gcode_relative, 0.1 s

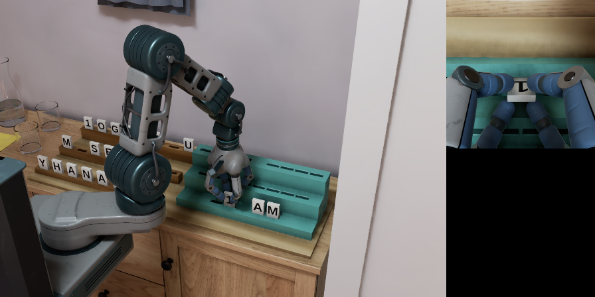R 412 -245 84, 7 0 -100, 70 72 5, 29, tips 0 -24 157, 24 0 157, 0 24 157, -24 0 158. Base. Camera -654 -722 917, 78 36 -51, 42 -91 -1

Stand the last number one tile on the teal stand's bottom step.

G91 G1 X0.3 Y-0.2 Z5.7 A0.0 B0.0 C0.0 S32.5
